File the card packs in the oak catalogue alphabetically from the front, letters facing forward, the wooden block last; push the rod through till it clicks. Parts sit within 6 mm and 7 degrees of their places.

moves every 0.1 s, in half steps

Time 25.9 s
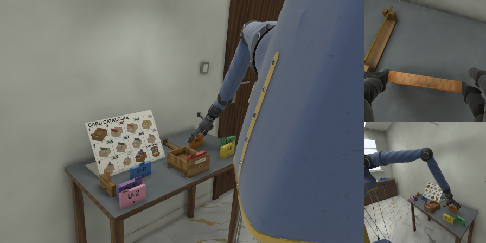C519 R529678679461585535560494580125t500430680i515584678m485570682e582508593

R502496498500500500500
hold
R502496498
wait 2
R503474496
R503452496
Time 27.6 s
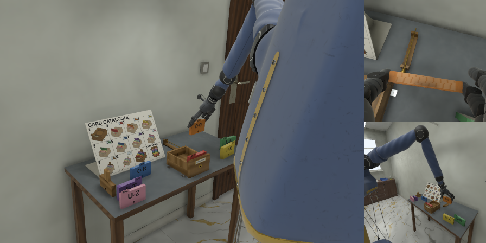C519 R527644656462585537562493578124t500430680i515584678m485571682e590469584

R487498393e507490495
R489498393498504500500
R487496393498504500500
R487498391500504500500
R487498393500504500500
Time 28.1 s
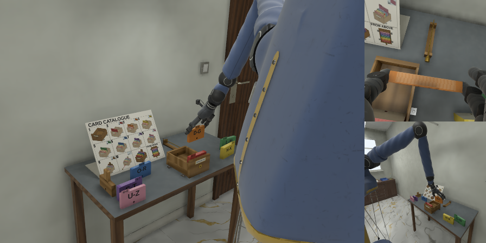C519 R524644627464585539565493575124t500430680i515584678m485571682e591464581

R489498395
R488496401498504502500e504510503
R490496411e506514503
R493498430500502500500
R494498448
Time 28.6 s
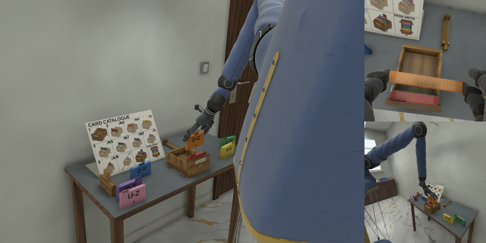C519 R521643604465585540568493573124t500430680i515584678m485571682e591465581

R497498471
hold
hold
hold
R497500495505500495500
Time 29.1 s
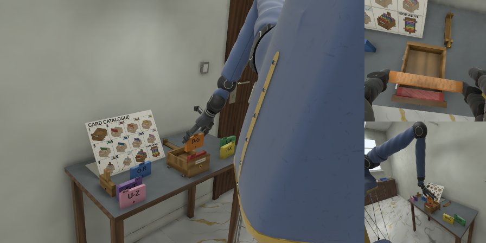C519 R521644600465585540568493573124t500430680i515584678m485571682e591465582

R493506495508500489500
R493516495508500487500
R495520495508500491500
R499524496505500495500
R501526496503500496500
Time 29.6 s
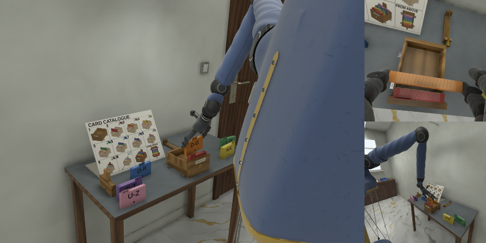C519 R519649600471585545567484573124t500431680i515584678m485571682e588472585

R503528496503500496500
R501532492505500497500
R501530492
R501524494
R499514496500500500500
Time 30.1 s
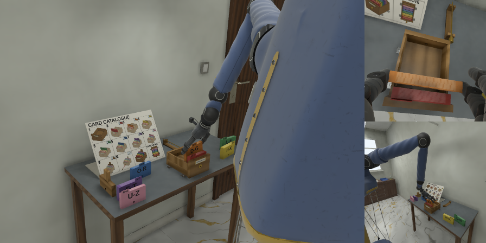C519 R519658599473584547566481573124t500431680i515584678m485571682e586481588

R497508493498500502500
R503508496493500507500
R508510501490500511500
R512514504490500513500
R512518504492500513500
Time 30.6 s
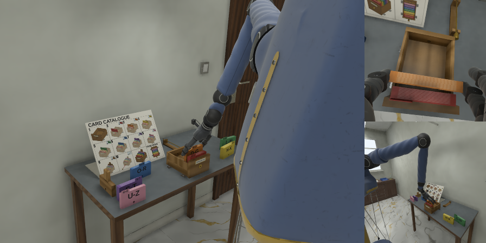C519 R520662599467585541567490573124t500432680i515584678m485572681e586482588

R510524502494500509500
R511526496495500505500
R509520493
R507512495
R503506494
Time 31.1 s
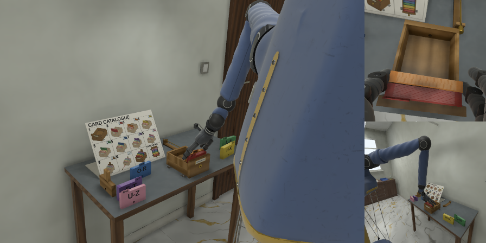C519 R522668599464585539568495573124t500432680i515584678m485572681e585487589

R503504496
R503502496
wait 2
Rt500507501m500489502
Rt500501500m500500501
Rt500499500i500502500m500501500
Rt500497500i500503500m500502500
Rt500496500i500504500m500503500
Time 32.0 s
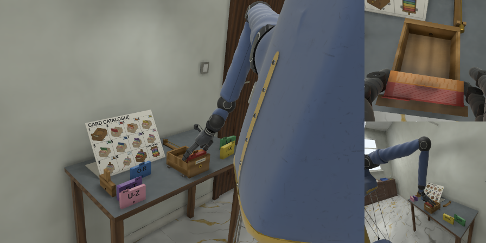C519 R522668599465585539568495574130t500428680i515587678m485575681e585488590

Ri500501500
Rt500493499i500497500m500503499
R500492498t500491498i500496500m500504498
R500474498t500491498m500505498
R502452500t500494498m500505498
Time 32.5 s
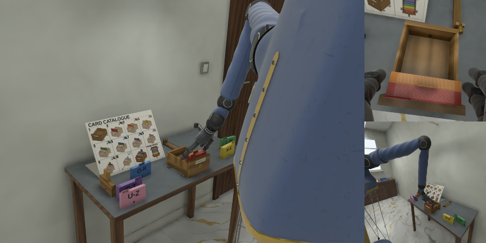C519 R522665599465585539568495573142t500418678i515584678m485581680e585486589

R515430510500498500500t500496498
R530420525m500503499e518422475
R553442547500496500500
R570472566500496500500
R581492578498494498500
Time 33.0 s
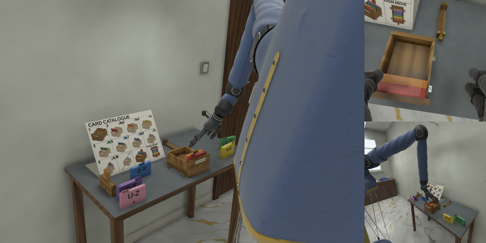C519 R532652609464585538566494575147t500415677i515584678m485584679e588469584

R580498580
R580500580498496500500
R581500576500494500500
R581498576500494498500
R581498576500496498500e505526509
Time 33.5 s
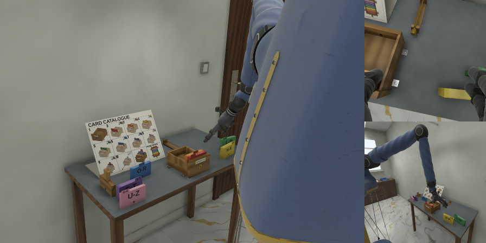C519 R554653632463586534562495579147t500415677i515584678m485584678e587468583

R581500576500496500500
R579506574500496500500
R576516569500496498500
R565524561500496498500
R542530539
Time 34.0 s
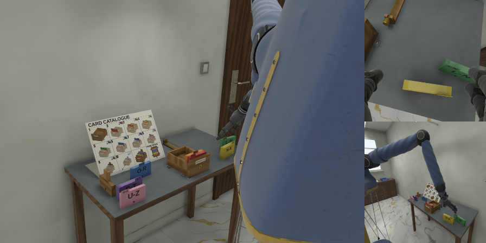C519 R573658651462587532558496581147t500415677i515584678m485584678e588477586

R521532520
R508520503
hold
hold
hold
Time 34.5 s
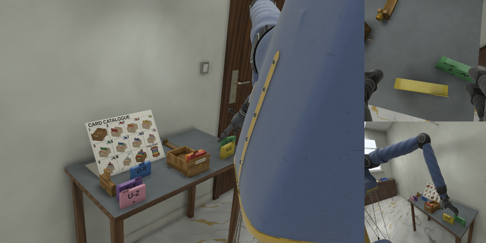C519 R574662653462587532558495581147t500415677i515584678m485584678e588483588

hold
hold
R498500500
hold
R498498498
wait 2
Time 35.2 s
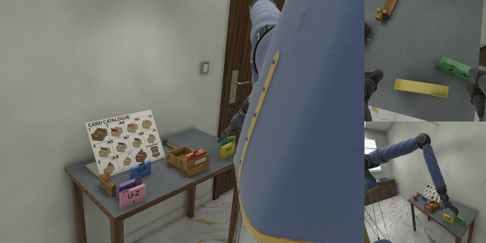C519 R574662653463587532559495581147t500415677i515584678m485584678e587483588

hold
R505516493
R510536487
R510552487
R509554491500500498500
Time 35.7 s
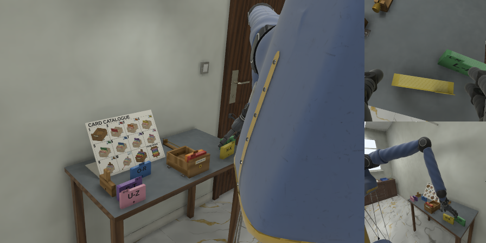C519 R576671651463587532558495581147t500415677i515584678m485584678e587489590

R505548493
R501536496
R499518496
R501504496
hold
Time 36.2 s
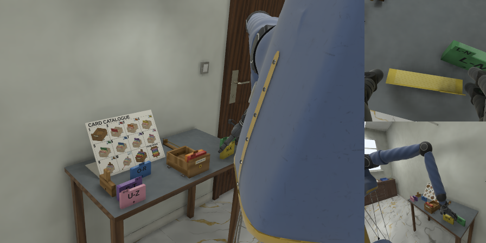C519 R576678650463587532558495581147t500415677i515584678m485584678e586497591

hold
hold
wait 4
Rt500506501m500493501
R500496500t500511503m500484504
Rt500510503m500484504
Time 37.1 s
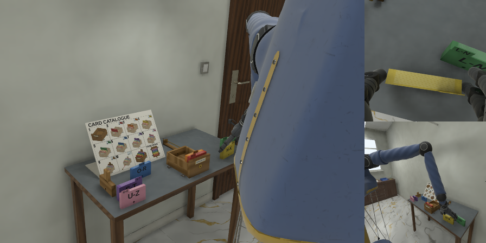C519 R576678651463587532558495581134t500422679i515584678m485574681e586497591

Rt500508502m500484503
Rt500505500m500484502
Rm500484502
Rt500505500m500484501
Rt500509501m500484501
Rt500513502m500484501
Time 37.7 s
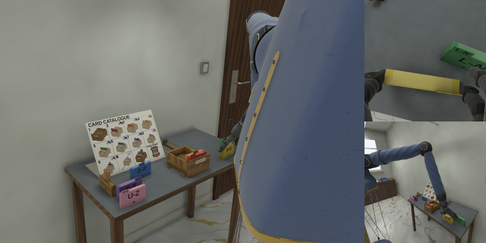C519 R576678651463587532558494581129t500424678i515584678m485565682e586497591

Rt500518503
Rt500520503
R500496498
R500492498
R500474498
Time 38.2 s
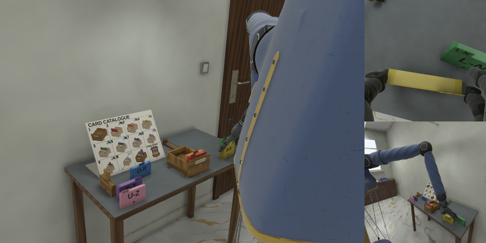C519 R576677651463587532558495581126t500428679i515584678m485570682e586497591

R500448498
R501420496e512442488
R501400494
R497388493
R488390488
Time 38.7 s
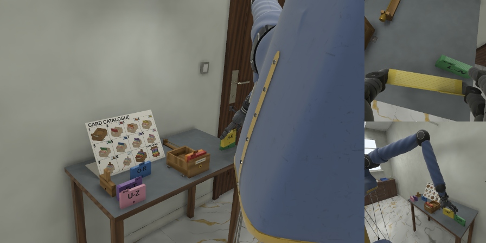C519 R575654650464587533559494581126t500429680i515584678m485570682e588477586

R462412470498502500500
R435440449498504502500
R417470436498504502500
R412488431500504500500e497480491
R410496429500504500500e499492496
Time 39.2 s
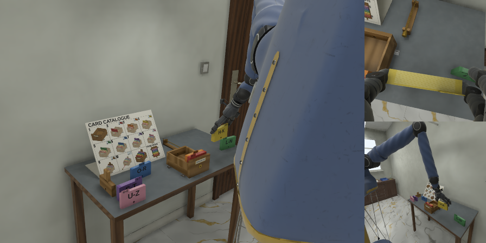C519 R557644636465587534562494579126t500429680i515584678m485570682e587460580

R410496429500504500500e496496499
R410494429498504500500e494500501
R411496427498504500500e495506503
R411496427
R410496429498504500500
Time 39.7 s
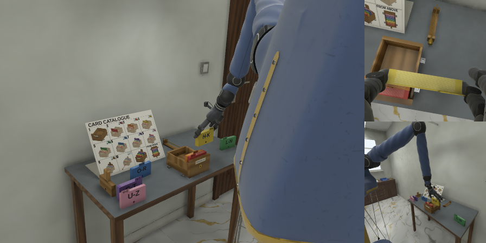C519 R534643617466587535564494576126t500429680i515584678m485570682e586458579

R416496434498504502500
R423496437500504502500
R441496450
R459496463
R481496481
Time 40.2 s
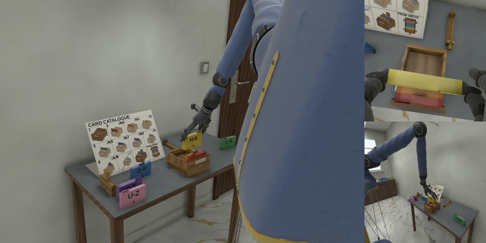C519 R517643604467587535566495575126t500429680i515584678m485570682e584461581

R495496491
hold
hold
R500494498500502500500
hold
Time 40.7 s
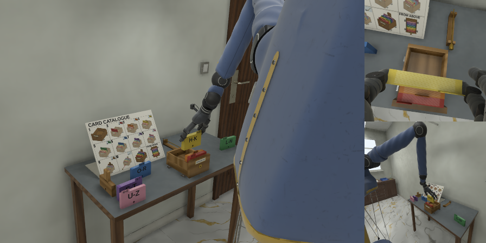C519 R517643604467587535567495574126t500429680i515584678m485570682e584461581

R500498498503500496500
R498506498510500489500
R498514498512500488500
R498518500510500489500
R500522500507500493500
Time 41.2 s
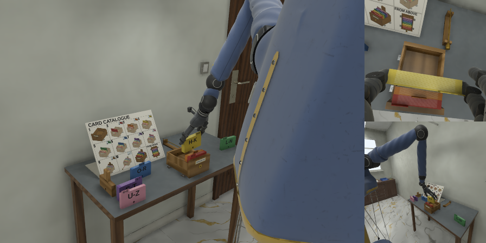C519 R516647604474587542566485574126t500429680i515584678m485570682e582466584

R500526498505502495500
R503528496
R501532492503500496500
R501532492
R501528494
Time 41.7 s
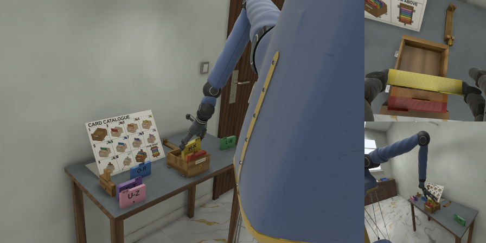C519 R516655603476587544566481573126t500429680i515584678m485570682e580476587

R501518496
R497510491
R499506494497500506500
R506508501492500511500
R511512506490500513500
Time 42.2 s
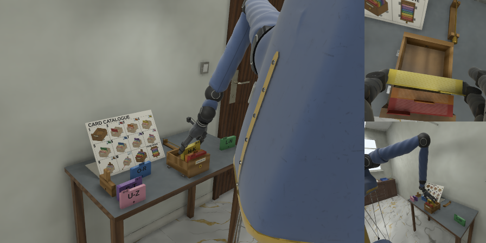C519 R516660603473587541566485573126t500429680i515584678m485570682e580480588

R513516506490500511500
R512520502492500509500
R511524498495500507500
R509522495
R507516493
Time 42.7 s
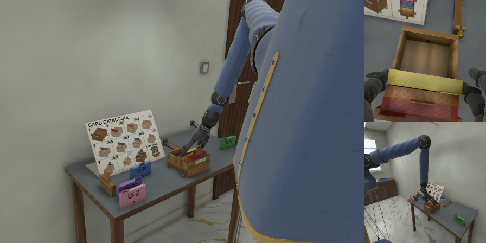C519 R518667604467587536567495574126t500429680i515584678m485570682e580483589

R505510495
R505506495
R503502496
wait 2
R502500498t500511501m500485502
Rt500504501m500495501
R503498496t500499500i500501500m500501500
Rt500498500i500503500m500502500
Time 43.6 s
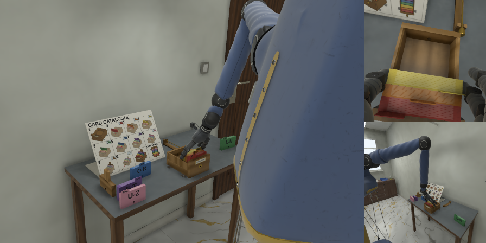C519 R519668603467587536567495574128t500428680i515585678m485572682e580485590

Rt500497500i500504500m500503500
Rt500497500i500502500m500503501
Ri500498500m500501500
R500492498t500492499i500496500m500503498
R500474498t500492498m500506497
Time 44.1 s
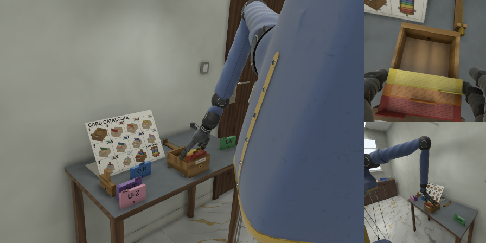C519 R519668603467587536567495574137t500421679i515585678m485576681e580485590

R504450501t500493498m500507497
R512428512t500496498m500506498e511436482
R526420527m500504499
R546440552500502500500
R561468573
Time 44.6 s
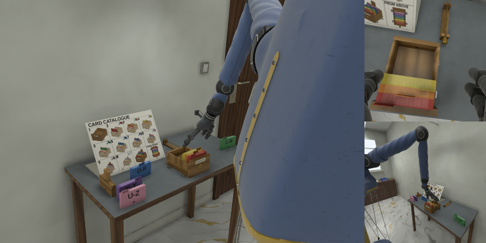C519 R525653612468587537568494573146t500415677i515584678m485583679e582469585

R569490586502502502500t500499500
R572496591502504502500
R573500587
R571498586502504500500
R571496585
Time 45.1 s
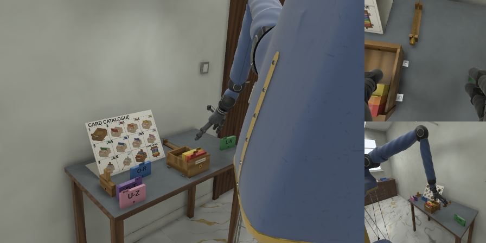C519 R544653636468587538570495571147t500414677i515584678m485583679e582467584

R571496585502504500500
R571498584502504500500
R571500584504504501500
R571498586
R571498586502504500500
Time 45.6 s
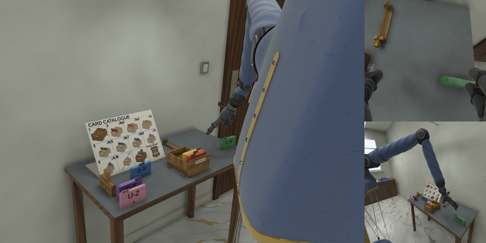C519 R562653660469586539572494569147t500414677i515584678m485583679e582473586

R571498584502504500500
R570502582502504502500e512562516
R566510578e511574518
R558522568504504501500e511582518
R539532545e508578515
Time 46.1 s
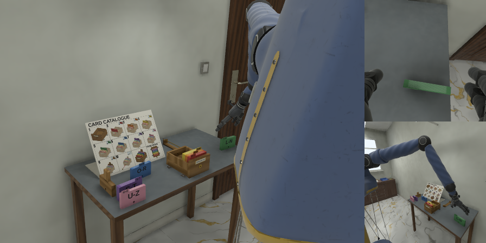C519 R578657681469586541574495567147t500414677i515584678m485583679e584486589

R519534521e502568512
R506520503
R501506496
hold
hold
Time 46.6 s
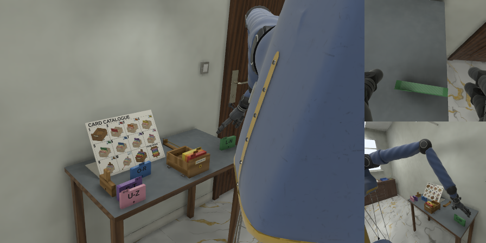C519 R579662682469586542574494567147t500414677i515584678m485583679e585492590

hold
hold
R505516495
R508536487498502500500
R510556485
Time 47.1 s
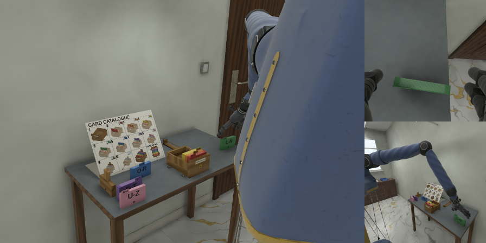C519 R581667681470586541575495566147t500414677i515584678m485583679e584496591

R508560489500502500500
R504554490
R501538494
R501520496
hold
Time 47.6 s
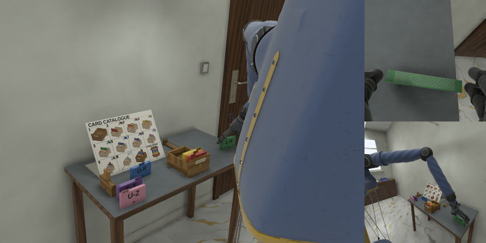C519 R581679680470586541575495566147t500414677i515584678m485583679e584507592

hold
hold
Rt500501499m500497499
Rt500510503m500485504
Rt500510503m500484504
Rt500510502m500484503
